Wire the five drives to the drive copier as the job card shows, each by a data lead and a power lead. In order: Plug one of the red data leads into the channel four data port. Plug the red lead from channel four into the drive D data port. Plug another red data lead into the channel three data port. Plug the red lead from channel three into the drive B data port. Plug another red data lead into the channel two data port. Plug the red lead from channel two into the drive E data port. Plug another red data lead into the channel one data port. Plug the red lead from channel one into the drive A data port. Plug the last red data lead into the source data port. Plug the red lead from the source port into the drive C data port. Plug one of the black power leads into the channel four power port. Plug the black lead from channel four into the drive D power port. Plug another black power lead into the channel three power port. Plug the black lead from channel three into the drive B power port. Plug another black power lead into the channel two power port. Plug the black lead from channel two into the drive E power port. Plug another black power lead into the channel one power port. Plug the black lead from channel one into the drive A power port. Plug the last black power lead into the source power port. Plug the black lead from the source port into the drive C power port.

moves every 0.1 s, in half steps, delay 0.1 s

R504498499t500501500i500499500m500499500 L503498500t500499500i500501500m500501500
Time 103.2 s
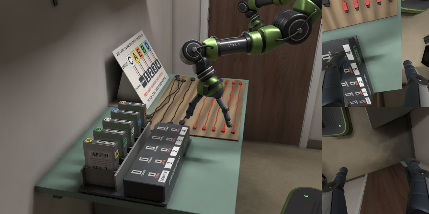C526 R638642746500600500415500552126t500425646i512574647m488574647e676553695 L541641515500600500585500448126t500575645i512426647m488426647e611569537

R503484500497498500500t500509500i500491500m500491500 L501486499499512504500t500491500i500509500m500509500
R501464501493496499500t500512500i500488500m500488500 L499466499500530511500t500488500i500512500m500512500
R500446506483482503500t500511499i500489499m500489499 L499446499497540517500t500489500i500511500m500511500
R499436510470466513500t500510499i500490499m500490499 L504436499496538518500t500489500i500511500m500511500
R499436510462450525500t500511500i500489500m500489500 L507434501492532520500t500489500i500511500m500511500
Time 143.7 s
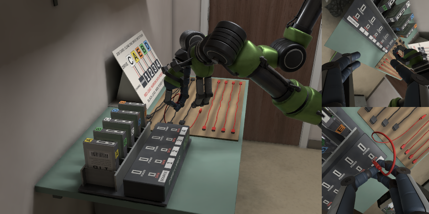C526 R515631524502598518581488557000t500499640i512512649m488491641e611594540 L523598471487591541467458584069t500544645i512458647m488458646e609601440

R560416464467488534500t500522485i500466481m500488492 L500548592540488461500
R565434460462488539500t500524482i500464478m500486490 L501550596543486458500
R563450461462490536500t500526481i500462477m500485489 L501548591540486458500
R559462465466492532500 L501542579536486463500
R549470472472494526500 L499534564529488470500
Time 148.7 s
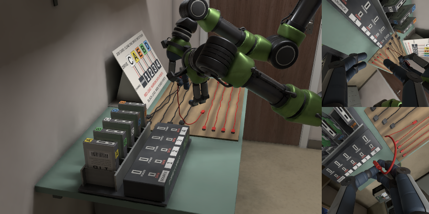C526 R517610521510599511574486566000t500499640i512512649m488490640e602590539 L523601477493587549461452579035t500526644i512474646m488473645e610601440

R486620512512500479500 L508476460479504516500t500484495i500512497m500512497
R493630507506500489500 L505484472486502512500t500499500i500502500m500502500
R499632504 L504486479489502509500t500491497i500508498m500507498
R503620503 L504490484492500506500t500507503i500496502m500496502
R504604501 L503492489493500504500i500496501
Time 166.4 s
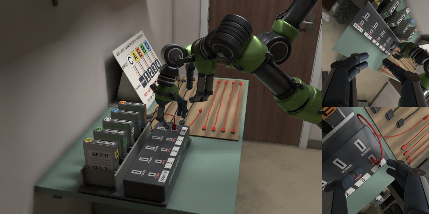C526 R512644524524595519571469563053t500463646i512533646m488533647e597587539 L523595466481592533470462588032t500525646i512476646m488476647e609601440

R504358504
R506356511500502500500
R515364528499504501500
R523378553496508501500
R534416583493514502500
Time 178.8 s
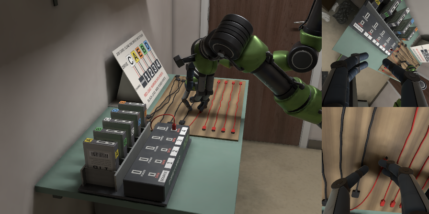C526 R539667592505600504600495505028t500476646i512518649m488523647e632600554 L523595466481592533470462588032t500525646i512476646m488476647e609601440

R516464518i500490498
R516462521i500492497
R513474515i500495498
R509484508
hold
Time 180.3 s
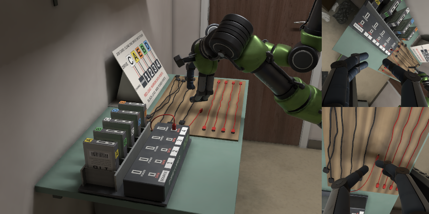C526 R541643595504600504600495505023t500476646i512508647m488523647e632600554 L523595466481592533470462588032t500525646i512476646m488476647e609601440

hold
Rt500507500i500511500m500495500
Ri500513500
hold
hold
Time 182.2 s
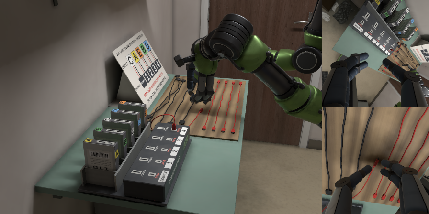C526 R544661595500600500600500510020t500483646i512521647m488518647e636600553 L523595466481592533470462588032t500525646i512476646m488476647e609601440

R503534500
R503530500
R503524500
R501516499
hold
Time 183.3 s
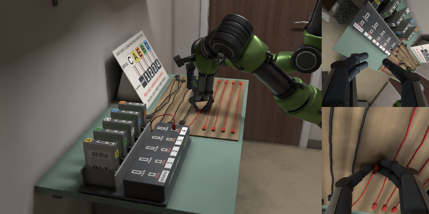C526 R544670594500600500600500510016t500485645i512521647m488516647e636600553 L523595466481592533470462588032t500525646i512476646m488476647e609601440

Rt500505499m500494499
Rt500506499m500491499
Rt500508498m500488497
Rt500510497m500485495
Rt500511496m500483493
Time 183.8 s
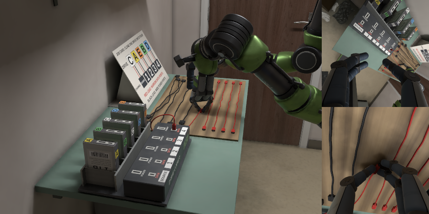C526 R544669594500600500600500510006t500492645i512521647m488509648e636600553 L523595466481592533470462588032t500525646i512476646m488476647e609601440

Rt500512495m500481490
Rt500512493m500481489
hold
hold
hold
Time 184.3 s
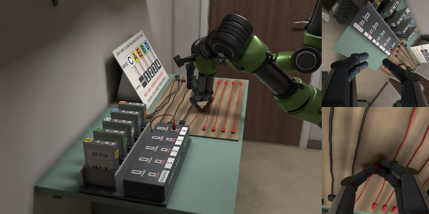C526 R544670594500600500600500510004t500494645i512521647m488509647e636600553 L523595466481592533470462588032t500525646i512476646m488476647e609601440

hold
R503496506
R504492513
R506488520
R507488524
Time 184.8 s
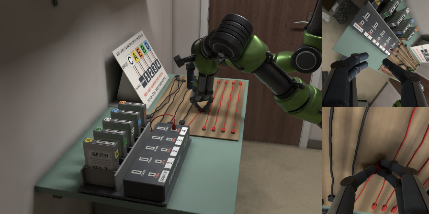C526 R544669595500600500600500510004t500494644i512521647m488509647e636600553 L523595466481592533470462588032t500525646i512476646m488476647e609601440

R512492539500496500500
R518494556500490500500
R522496572500486500500
R524498579500484500500
R524498582500484500500
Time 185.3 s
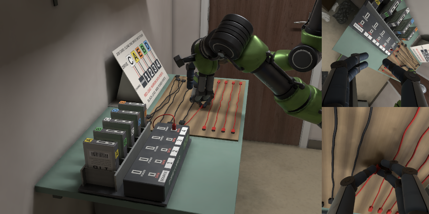C526 R547668604500600500599500514004t500494644i512521647m488509647e634600556 L523595466481592533470462588032t500525646i512476646m488476647e609601440

R522498580500484500500
R524498579501484499500
R524498576501486499500
R519502561500490500500
R515504542500494500500
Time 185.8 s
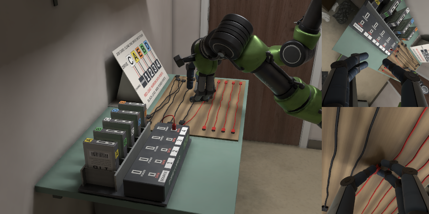C526 R552668622500600500597500526004t500494644i512521647m488509647e628597566 L523595466481592533470462588032t500525646i512476646m488476647e609601440

R509508528
R509508520
R504504513
R503502506
hold
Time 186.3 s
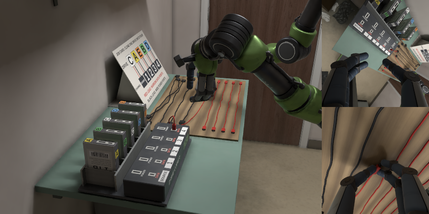C526 R553670627500600500596500527004t500494644i512521647m488509647e627596569 L523595466481592533470462588032t500525646i512476646m488476647e609601440

hold
hold
Rt500499500m500498499
Rt500501500m500499500
Rt500499500i500502500m500501500
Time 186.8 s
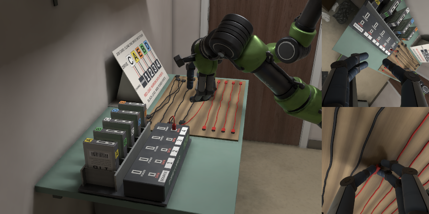C526 R553670627500600500596500527006t500492645i512521647m488510647e627596569 L523595466481592533470462588032t500525646i512476646m488476647e609601440

Rt500498500i500503500m500502500
Rt500497500i500505500m500503500
Rt500488500i500508500m500510499
Rt500483500i500508499m500513499
Rt500487501i500503500m500510500
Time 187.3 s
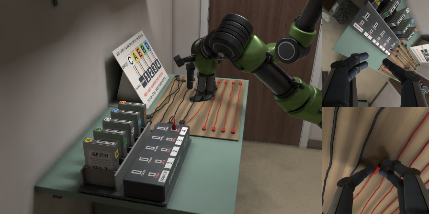C526 R553670627500600500596500527020t500485645i512528647m488517647e626596569 L523595466481592533470462588032t500525646i512476646m488476647e609601440

Ri500498499
Ri500495500
Ri500495500
hold
R503492500i500498500
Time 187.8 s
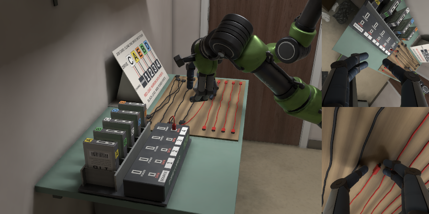C526 R553670627500600500596500527032t500475646i512525647m488524647e627596569 L523595466481592533470462588032t500525646i512476646m488476647e609601440

R503480500
R503468500
R501462499
R501456499501504499500
R501446499504510499500
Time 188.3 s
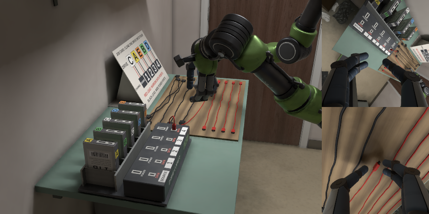C526 R553664627500600500596500527032t500475646i512524647m488524647e627597568 L523595466481592533470462588032t500525646i512476646m488476647e609601440

R501438499507516496500
R501434496508520494500
R501444496506518494500
R501462499
hold
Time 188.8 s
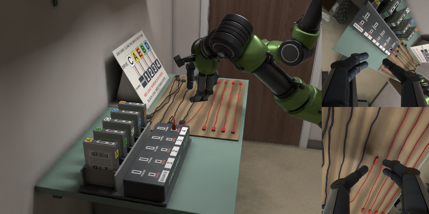C526 R553654627503600504599496517032t500475646i512524647m488524647e629598565 L523595466481592533470462588032t500525646i512476646m488476647e609601440

hold
R501498499
hold
Rt500501500i500490500m500499500
Ri500484500
hold
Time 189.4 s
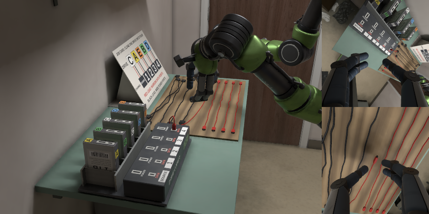C526 R553652627504600504599496515027t500476646i512517647m488524647e629598565 L523595466481592533470462588032t500525646i512476646m488476647e609601440

hold
hold
hold
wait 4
R497518492500506500500
R496536485500512500500
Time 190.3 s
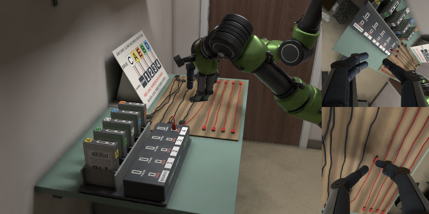C526 R553653627504600504599496515023t500476646i512508647m488523647e629598565 L523595466481592533470462588032t500525646i512476646m488476647e609601440

R493552479501516499500
R493554479503516500500
R494546483501512501500
R497536489
R501526496
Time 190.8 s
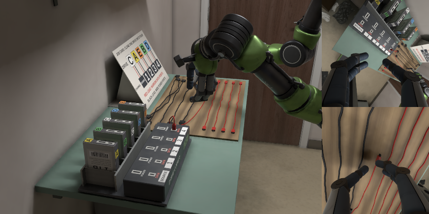C526 R552662624504600504600495506023t500476646i512508647m488523647e629598563 L523595466481592533470462588032t500525646i512476646m488476647e609601440

R501522499
R503520500
R501516499
R506510497
R510504496
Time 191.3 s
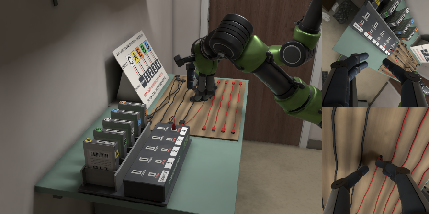C526 R552667624504600504600496505022t500476646i512508646m488523647e629598563 L523595466481592533470462588032t500525646i512476646m488476647e609601440

R514500494
R514500494
R514502494
R513506496
R513508496
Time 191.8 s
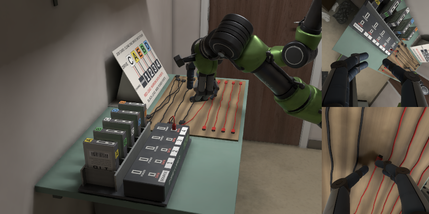C526 R554667623504600504600496505022t500476646i512508647m488523647e631599562 L523595466481592533470462588032t500525646i512476646m488476647e609601440

R510510496
R507508496
hold
R503500497i500501501
R503492497i500503502
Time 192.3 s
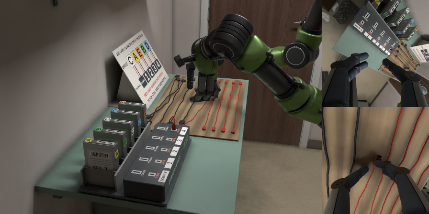C526 R555669622504600504600496505022t500476646i512507646m488523647e632599561 L523595466481592533470462588032t500525646i512476646m488476647e609601440

R501486499i500504503
R503480500i500505503
R503472508i500501501
R504466515i500499499
R505462524i500498498
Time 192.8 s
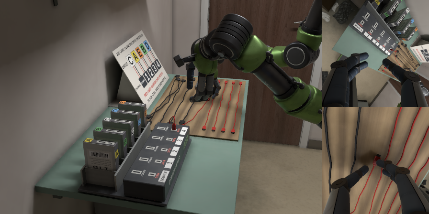C526 R555665623504600504600496505024t500476646i512511649m488523647e632599561 L523595466481592533470462588032t500525646i512476646m488476647e609601440

R505464524i500498498
R504474518
hold
hold
hold
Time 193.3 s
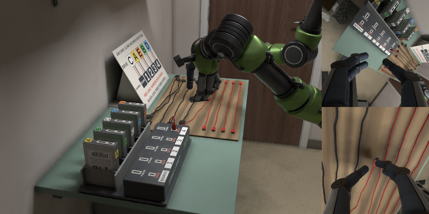C526 R556660627504600504600496505022t500476646i512508646m488523647e631598563 L523595466481592533470462588032t500525646i512476646m488476647e609601440

hold
Rt500507500m500493500
hold
hold
hold
hold
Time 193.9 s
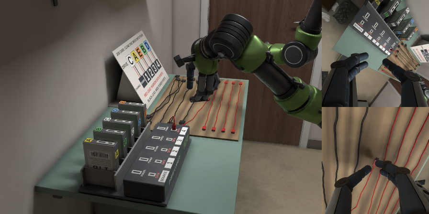C526 R556660627504600504600496505012t500483646i512508646m488516647e631598563 L523595466481592533470462588032t500525646i512476646m488476647e609601440

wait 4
R503518497500504500500
R503536497500506500500
R503546497
R503540500
R503530500
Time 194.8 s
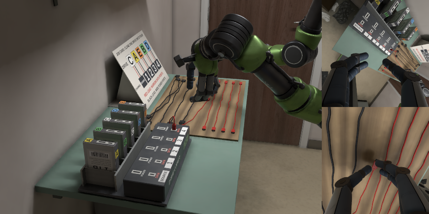C526 R556666626504600504600496503012t500483646i512508646m488516647e631598563 L523595466481592533470462588032t500525646i512476646m488476647e609601440

R501520499
R501514499
R501510499
hold
R501506499i500500501
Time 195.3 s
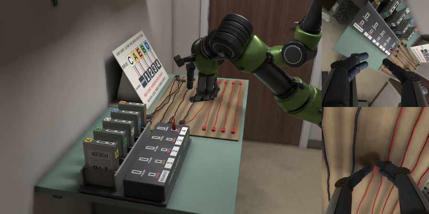C526 R556669626504600504600496503012t500483646i512508646m488516647e631598563 L523595466481592533470462588032t500525646i512476646m488476647e609601440

Ri500501502
Ri500501503
hold
hold
Ri500501501
Ri500501500
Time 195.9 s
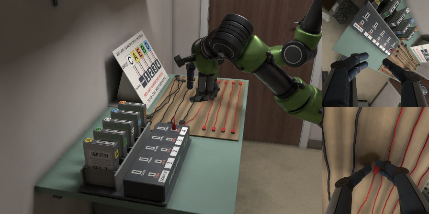C526 R556669627504600505600496503012t500483646i512508648m488516647e630598563 L523595466481592533470462588032t500525646i512476646m488476647e609601440

Ri500501499 L500500500
Ri500501498
Ri500501498
hold
Ri500500501
Ri500499503
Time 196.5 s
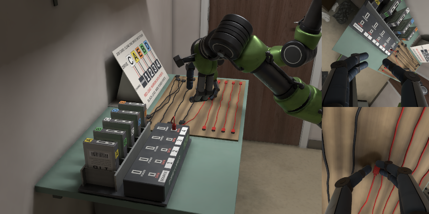C526 R556670627504600504600496503013t500483646i512509645m488516647e630598563 L523595466481592533470462588032t500525646i512476646m488476647e609601440

Ri500497504
Ri500496503
R503506497i500497502
R503510497
Ri500500499
R501512496i500502497
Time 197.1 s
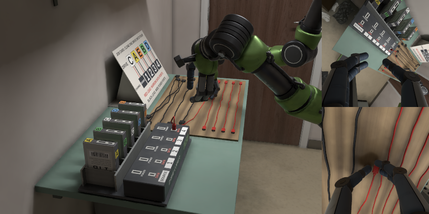C526 R556669627504600505600496503011t500483646i512506648m488516647e630598563 L523595466481592533470462588032t500525646i512476646m488476647e609601440

Ri500506497
Ri500506497
L501498499
Rt500498501i500503502
Rt500497501i500498503
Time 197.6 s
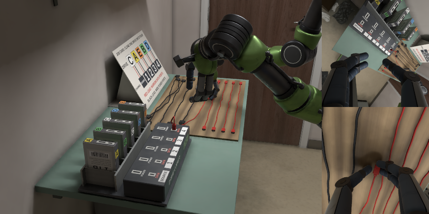C526 R556670627504600504600496503012t500484645i512511644m488516647e630598563 L523595466481592533470462588032t500525646i512476646m488476647e609601440

Rt500495501i500496503
Rt500495501i500493502
Rt500499500i500491502
Rt500509500i500494501m500495500
Ri500494500
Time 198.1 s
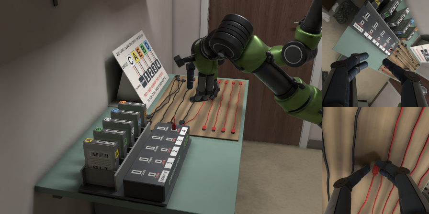C526 R556669627504600505600496503015t500480646i512508648m488516647e630598563 L523595466481592533470462588032t500525646i512476646m488476647e608601440

Ri500496497
Rt500504499i500497495
Rt500505498i500501496m500496499
Rt500506497i500500495m500494498
Rt500507497i500502498m500492497
